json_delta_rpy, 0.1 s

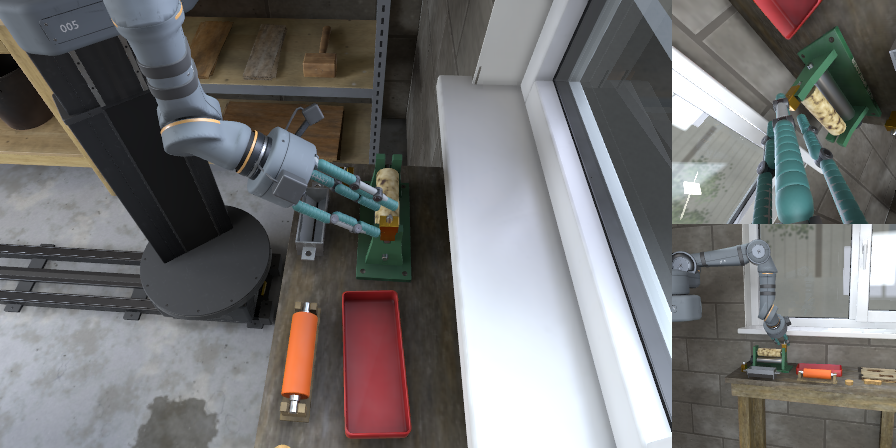R 578 240 162, 51 65 -56, -35 -44 -83, 43. Camera 885 -26 702, -49 30 -82, 56 83 -2

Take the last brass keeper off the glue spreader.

{"arm": {"position": {"x": 4.6, "y": 6.0, "z": -5.2}}}
